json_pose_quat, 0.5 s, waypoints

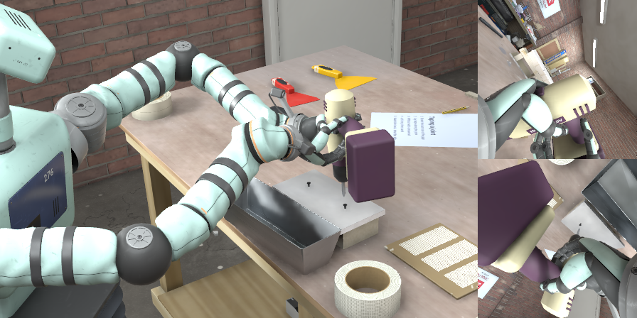R 614 259 255, 66 69 29, 6 33 -94, 48, tips 13 8 104, 18 66 105, 3 70 105. L 618 289 260, 56 -76 34, -83 -54 16, 29, tips 1 -10 102, 23 -53 105, 3 -51 100. Camera 777 -922 823, -27 85 -46, 96 26 -7
{"right": {"position": [0.614, 0.259, 0.255], "rotation": [0.768, -0.531, 0.273, -0.231], "gripper": 0.048, "thumb": [0.013, 0.008, 0.104], "index": [0.018, 0.066, 0.105], "middle": [0.003, 0.070, 0.105]}, "left": {"position": [0.618, 0.289, 0.260], "rotation": [0.432, 0.534, -0.214, 0.694], "gripper": 0.029, "thumb": [0.001, -0.010, 0.102], "index": [0.023, -0.053, 0.105], "middle": [0.003, -0.051, 0.100]}}

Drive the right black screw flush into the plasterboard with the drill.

{"right": {"position": [0.614, 0.259, 0.242], "rotation": [0.768, -0.532, 0.273, -0.231], "gripper": 0.033, "thumb": [0.017, 0.044, 0.095], "index": [0.017, 0.044, 0.099], "middle": [0.003, 0.058, 0.102]}, "left": {"position": [0.618, 0.289, 0.252], "rotation": [0.440, 0.523, -0.210, 0.699], "gripper": 0.014, "thumb": [0.016, -0.044, 0.093], "index": [0.018, -0.037, 0.100], "middle": [0.004, -0.032, 0.087]}}
